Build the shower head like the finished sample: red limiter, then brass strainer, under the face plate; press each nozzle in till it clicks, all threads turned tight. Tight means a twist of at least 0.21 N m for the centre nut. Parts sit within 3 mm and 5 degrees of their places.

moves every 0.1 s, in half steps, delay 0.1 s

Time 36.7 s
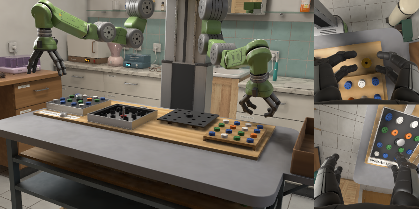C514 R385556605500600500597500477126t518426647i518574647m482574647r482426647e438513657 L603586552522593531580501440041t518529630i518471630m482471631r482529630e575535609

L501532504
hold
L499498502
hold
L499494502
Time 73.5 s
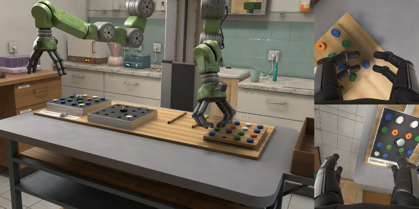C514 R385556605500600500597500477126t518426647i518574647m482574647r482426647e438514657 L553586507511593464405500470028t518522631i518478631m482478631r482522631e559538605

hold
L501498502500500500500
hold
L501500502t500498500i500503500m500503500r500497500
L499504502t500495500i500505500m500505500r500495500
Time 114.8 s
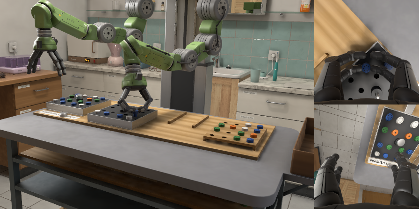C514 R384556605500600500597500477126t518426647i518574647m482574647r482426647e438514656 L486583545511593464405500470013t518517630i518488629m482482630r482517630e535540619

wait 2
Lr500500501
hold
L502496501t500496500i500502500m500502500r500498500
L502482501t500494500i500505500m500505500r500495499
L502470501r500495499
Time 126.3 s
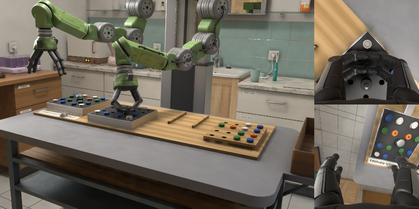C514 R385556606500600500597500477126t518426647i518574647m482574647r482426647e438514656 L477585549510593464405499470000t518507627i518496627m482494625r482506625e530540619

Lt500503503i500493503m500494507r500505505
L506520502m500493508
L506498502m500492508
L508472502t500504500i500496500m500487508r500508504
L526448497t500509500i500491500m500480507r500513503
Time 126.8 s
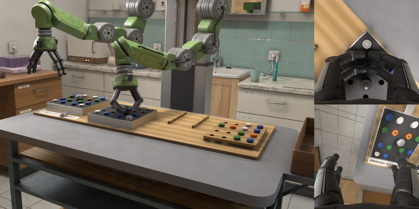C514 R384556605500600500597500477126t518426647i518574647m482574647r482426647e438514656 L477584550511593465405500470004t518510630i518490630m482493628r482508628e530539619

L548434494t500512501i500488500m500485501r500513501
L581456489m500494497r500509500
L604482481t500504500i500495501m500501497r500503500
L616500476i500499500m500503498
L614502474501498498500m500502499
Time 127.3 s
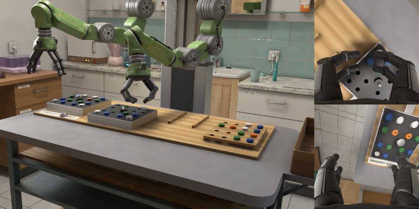C514 R384556605500600500597500477126t518426647i518574647m482574647r482426647e438514656 L495574546510593464405499470029t518523631i518478631m482477631r482522630e541540622

L614502474
L614500476
L613500478
L613500478
L613500478
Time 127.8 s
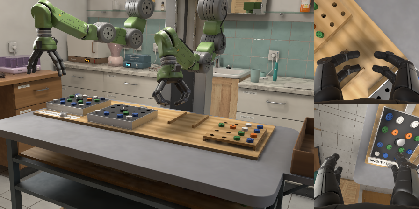C514 R384556605500600500597500477126t518426647i518574647m482574647r482426647e438514656 L522574540511593464405499470028t518523631i518478630m482478631r482522631e552543625

L612502475
L612502475
L611502477
L600508480
L587516482
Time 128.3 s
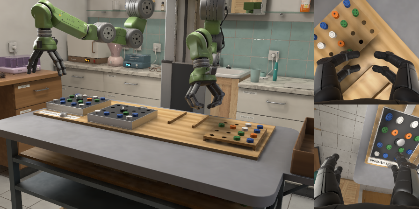C514 R384556605500600500597500477126t518426647i518574647m482574647r482426647e438514656 L554575533511593464405499470028t518523631i518478630m482478631r482522631e563545626

L560534489
L535552494
L515556498
L504550501
L501530502
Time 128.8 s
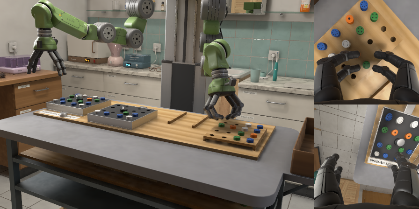C514 R385556605500600500597500477126t518426647i518574647m482574647r482426647e438514656 L565585531511593465405500470028t518522631i518478630m482478631r482522631e565548627

hold
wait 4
L499500502
hold
hold
hold
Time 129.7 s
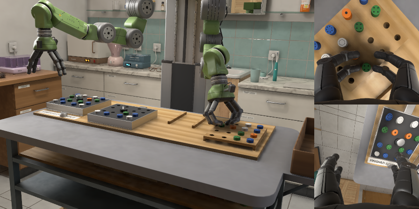C514 R384556605500600500597500477126t518426647i518574647m482574647r482426647e438514656 L565589531511593464405500469028t518522631i518478630m482478631r482522631e565550628

L499502502t500495500i500505500m500505500r500495500
L499506502
L500506500i500505500m500505500r500495500
Lt500497500i500505500m500505500r500495500
Lm500500501r500500501
Lt500497500i500502500m500499500r500501500
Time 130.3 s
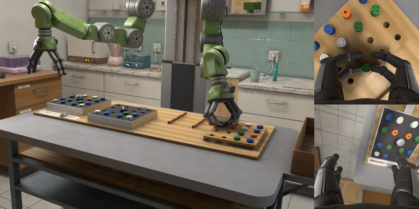C514 R384556605500600500597500477126t518426647i518574647m482574647r482426647e438514656 L565590531511593464405500469016t518517631i518485630m482483631r482517631e565550628

L501504502t500501499i500501499m500503499r500497499
L501500502t500499498i500504497m500506497r500494497
L501478502t500498497i500507496m500509496r500491496
L499452502t500497498
L490424505
L476410510500502500500i500501500
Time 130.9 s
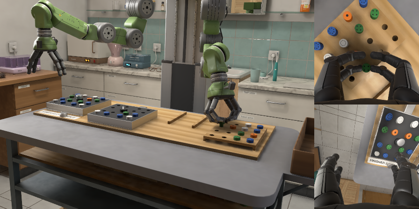C514 R385556605500600500597500477126t518426647i518574647m482574647r482426647e438514656 L565583531511593464405500469006t518514628i518492627m482484630r482516630e565547627

L450422514500508500500
L427446520500514500500
L409472525500518500500
L402488527500520500500
L398496528502520501500
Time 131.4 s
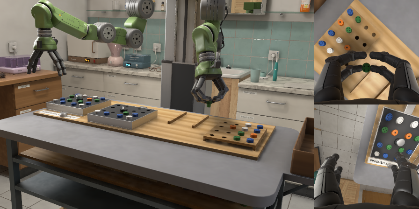C514 R384556605500600500597500477126t518426647i518574647m482574647r482426647e438514656 L547569536508592463402500480005t518513628i518492627m482484630r482516630e560543627

L398498528502520501500
L400500528499520502500
L400500528499520502500
L400500528501518502500
L398498528501518502500
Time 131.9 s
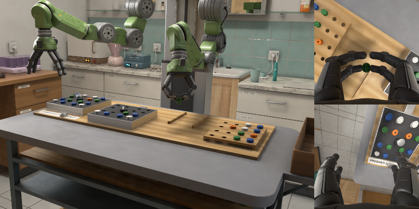C514 R384556605500600500597500477126t518426647i518574647m482574647r482426647e438514656 L519569542502593462400501498005t518513628i518492627m482484630r482516630e553542627

L398500528499520502500
L400498528499520502500
L400498528499518502500
L400498528499518502500
L400498528499520502500
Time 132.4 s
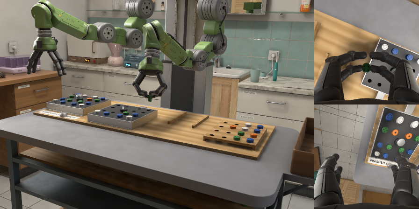C514 R384556605500600500597500477126t518426647i518574647m482574647r482426647e438514656 L492569549495593463401501514005t518513628i518492627m482484630r482516630e542540624

L400498526502520501500
L405500526499522502500
L411506524499524502500
L427528520499516502500
L445548515
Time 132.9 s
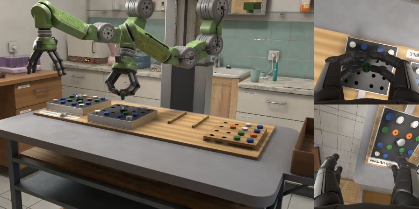C514 R384556605500600500597500477126t518426647i518574647m482574647r482426647e438514656 L466570556489593464406501533005t518513628i518492627m482484630r482516630e530537622

L472556508499502502500
L493548504
L504530499
hold
hold
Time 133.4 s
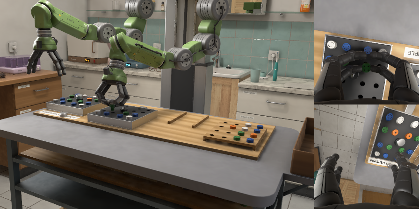C514 R384556605500600500597500477126t518426647i518574647m482574647r482426647e438514656 L460581557488593464406501534005t518513628i518492627m482484630r482516630e529540623

hold
L502498501
hold
L504500501
L504504501
L504508501
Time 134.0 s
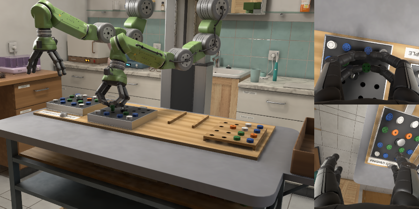C514 R384556605500600500597500477126t518426647i518574647m482574647r482426647e438514656 L460582557488593464406500534005t518513628i518492627m482484630r482516630e530540623

L504506501
L504504501t500501500i500499500m500507497r500493497
L502502501t500504502i500494502m500502499r500498499
Lt500507502i500488503m500497500r500504500
Lt500507502i500488503m500495500r500505500
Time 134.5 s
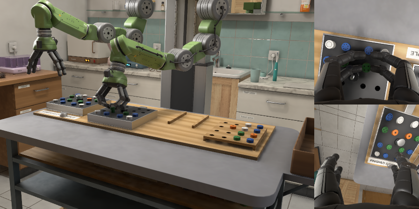C514 R384556605500600500597500477126t518426647i518574647m482574647r482426647e438514656 L460583557488593464406500534014t518517629i518487628m482483630r482517630e530541623

Lr500505500
Lm500497501r500503501
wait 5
L504498501
hold
hold
hold
L502484499t500494501i500504501m500505500r500495500
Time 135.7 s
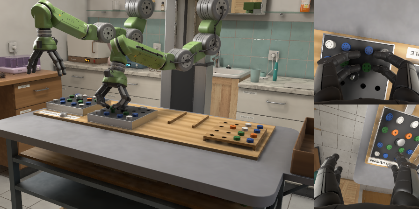C514 R384556605500600500597500477126t518426647i518574647m482574647r482426647e438514656 L460583557488593464406500534026t518521630i518479630m482478631r482522631e530541623

L501472498
L500476500t500495500i500505500m500505500r500495500
Lt500497500i500505500m500505500r500495500
Li500505500m500505500r500495500
L504502499t500498500i500505500m500505500r500495500
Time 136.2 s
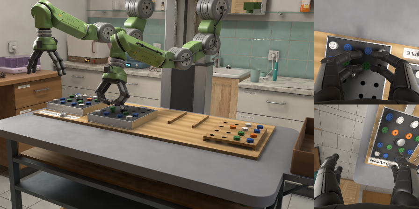C514 R384556605500600500597500477126t518426647i518574647m482574647r482426647e438514656 L460579557487593464406500534015t518515631i518484631m482484631r482516631e529539623

L504512499t500497500i500505500m500505500r500495500
L504522501t500496500
L504528501t500499499i500503499m500503499r500497499
L506534502t500494496i500510494m500510495r500490495
L506536500t500490493i500516489m500515491r500485491
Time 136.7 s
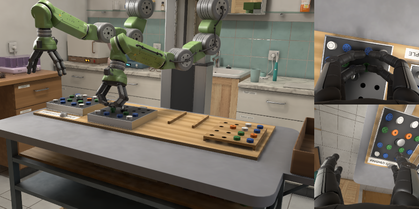C514 R384556605500600500597500477126t518426647i518574647m482574647r482426647e438514656 L460583557487592464406500534004t518511630i518491630m482492629r482508629e530541623

L507538498t500490494i500515491m500514493r500486493
L507538498t500502502i500495503m500496504r500504504
Lt500503503i500494504m500494507r500506507
Li500494503m500493508r500507507
Lm500492509r500508509
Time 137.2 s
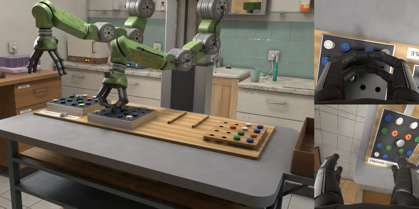C514 R385556606500600500597500477126t518426647i518574647m482574647r482426647e438514656 L460584557487593465406499534001t518509630i518492630m482494625r482506625e530541623

Lm500490510r500509509
L506536495m500489511r500511510
L504536493m500488512r500512511
Lm500486513r500513512
Lm500485514r500515513
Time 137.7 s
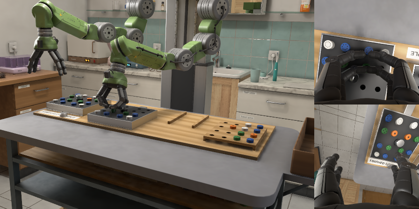C514 R385555606500600500597500477126t518426647i518574647m482574647r482426647e438514656 L460584557487593465406499534004t518510631i518490631m482493628r482507628e529541622

Lm500486511
Lm500486511
L506532495i500501500m500485511r500515511
L504512499
L504486501m500484511r500516511
L514452496
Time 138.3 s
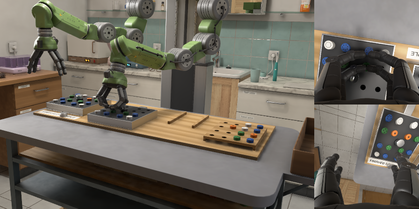C514 R384556606500600500597500477126t518426647i518574647m482574647r482426647e438514656 L460583557487593465406500534003t518510631i518491631m482490633r482510633e529540622

L529426488t500501500i500498500m500489504r500512504
L557438476498492501500t500507500i500492500m500499494r500502494
L585472461499484502500t500512500i500488500m500499492r500502492
L598494452500482500500m500500493r500500493
L597498448500484500500
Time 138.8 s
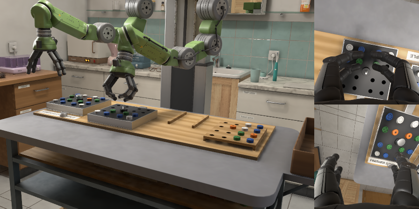C514 R384556605500600500597500477126t518426647i518574647m482574647r482426647e438514656 L473572550489593464404499527021t518519631i518482631m482479633r482522633e536539621

L596500445501484498500i500497500
L595502447501484498500m500500499r500500499
L597500448500484500500
L598500450500486500500
L598498450498486499500
